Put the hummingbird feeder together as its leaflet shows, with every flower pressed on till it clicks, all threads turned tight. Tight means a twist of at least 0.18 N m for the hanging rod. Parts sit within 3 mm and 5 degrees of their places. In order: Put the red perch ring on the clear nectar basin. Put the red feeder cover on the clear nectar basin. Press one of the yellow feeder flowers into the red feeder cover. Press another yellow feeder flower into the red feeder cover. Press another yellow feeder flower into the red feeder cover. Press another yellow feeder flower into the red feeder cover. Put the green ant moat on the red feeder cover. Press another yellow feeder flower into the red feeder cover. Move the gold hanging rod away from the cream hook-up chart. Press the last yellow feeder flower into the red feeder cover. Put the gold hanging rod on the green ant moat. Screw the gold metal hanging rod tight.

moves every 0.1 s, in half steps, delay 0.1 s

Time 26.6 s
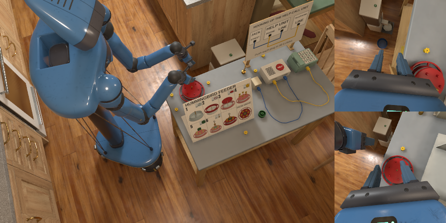C566 R509876474540575553580500440038e437888411 L513907517542589519541500409038e416889502

R525398480519500485500 L515506483502502499500
R533404463518500487500 L530510467502504499500
R537410452516500489500 L545516452501506497500
R542412449516502489500 L555520440501508497500
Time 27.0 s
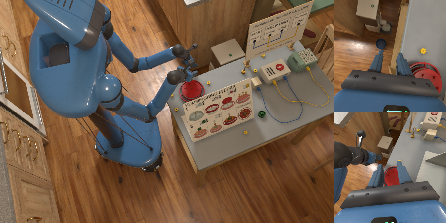C566 R515857467546564561580500440038e447885411 L520909510544588519539500408038e420888500

R543414446515502490500 L560522432501508497500
R543418443512502489500 L561522431501508497500
R544424438512504489500 L561522433501508497500
R545442425510510493500 L554520438501508497500
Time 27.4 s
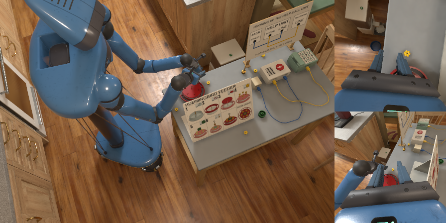C566 R526837452553553566578500438038e460879407 L535915494546587516532500405038e430884496

R547464414505514497500 L547516445499506498500
R547488406500518500500 L534510462499504498500
R545512400495522506500 L520506476
R540534404491524511500 L508502490500502500500
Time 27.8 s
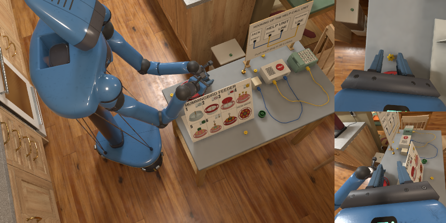C566 R536837431561555557568501427038e466876397 L542917486547587515530500405038e436881492

R533552411490526514500 L502500499500502500500
R525570420488526518500
R519582429486526522500
R513588435486526525500
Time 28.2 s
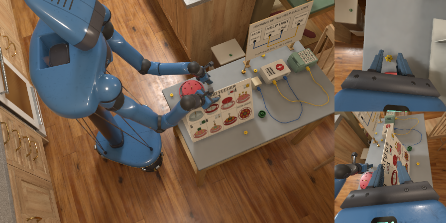C566 R541851415562567542555502416038e462879393 L542917486548587515529500404038e436880492

R511590439486524525500
R511590439486524525500
R511588439486524525500
R509584443487524524500
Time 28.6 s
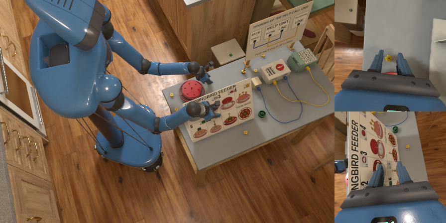C566 R544873399552583522536502407038e458881392 L542917486548587515529500404038e436880492

R508576448489520520500
R505554465492514513500
R502532482496508508500
R500516493498504504500
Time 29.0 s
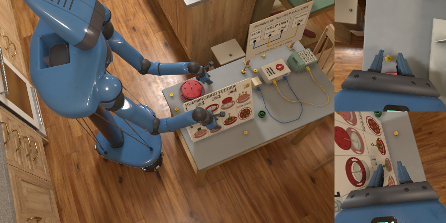C566 R545884393546588513527500404038e456882391 L542917486548587515529500404038e436880492

hold
hold
hold
L499508498
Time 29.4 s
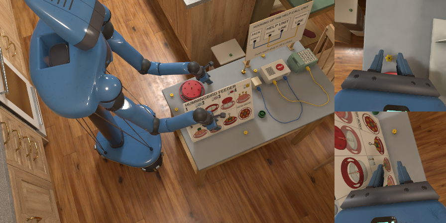C566 R545884393545588513527500404038e456882391 L542917486548587515529500404038e436880492

L499518498
L500524500
L500526500
L500524500
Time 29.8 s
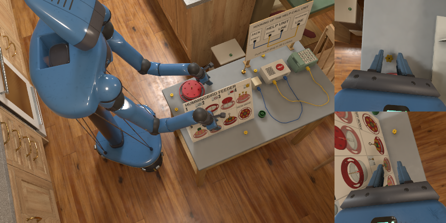C566 R545884393545588513527500404038e456882391 L542922486547587515529500404038e436881492

L500518500
L498508501
hold
hold
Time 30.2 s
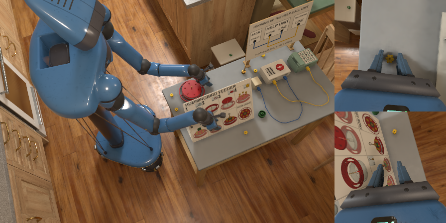C566 R545884393545588513527500404038e456882391 L542925486547587515529500404038e435881492

L500500500500500500462
hold
hold
hold
hold
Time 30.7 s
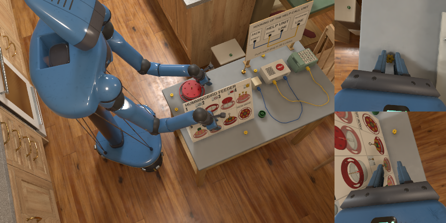C566 R545884393545588513527500404038e456882391 L542925486547587515529500404024e436881492

hold
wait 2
R505496494 L499486498
R512496482 L498472497
R527506462501498497500 L489454488
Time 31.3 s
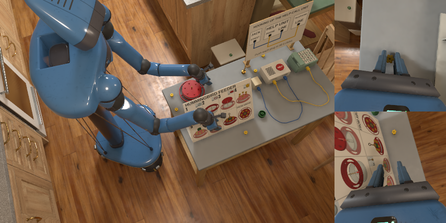C566 R547884390546588513527500404038e457881390 L541921486548587515529500404024e436881492

R543518446501496497500 L477440474500498500500
R555526435501496497500 L458444454
R564532434501496497500 L443454440500496500500
R572538445501498497500 L437462434
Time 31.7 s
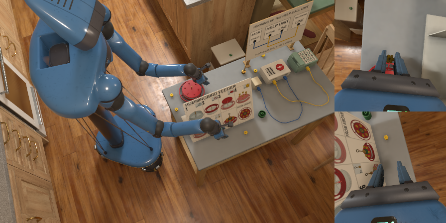C566 R559890378546587515530500405038e463877384 L533910477548586515531500405024e431883489

R579540462501498497500 L437468434501496502500
R583544483499498498500 L443478440501496502500
R584546502 L451492447501496502500
R582546526499498498500 L465512464
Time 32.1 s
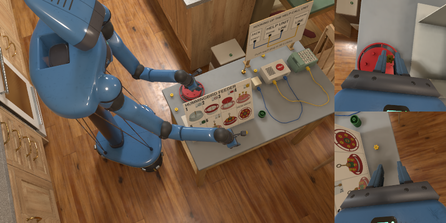C566 R579901374546587516531501405038e474869381 L519905462547586517534501406024e426884485

R574544546 L480528482
R558542567501502494500 L490528492
R543540580502504489500 L496518498
R532538580502502489500 L500508500
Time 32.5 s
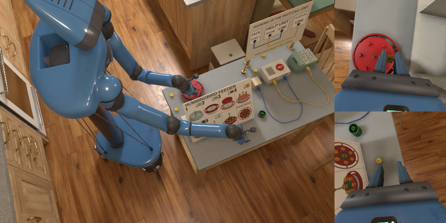C566 R591911388550585516530500405038e482862387 L518911460547587517534501406024e423885485

R525534571502502492500 L500502500
R516530545501502494500
R506526520
R502514506
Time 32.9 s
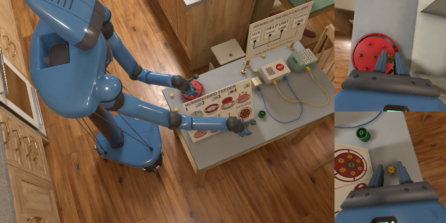C566 R594917396553583516530500404038e483861391 L518911460547587517534501406024e423885485

hold
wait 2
R498500501
L497500499
L497502499
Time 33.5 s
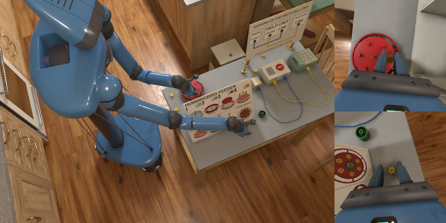C566 R594917396553583516530500404038e483861391 L518911460547587517534501406024e423886485

L497506499
L497510499
L500512500
L500514500
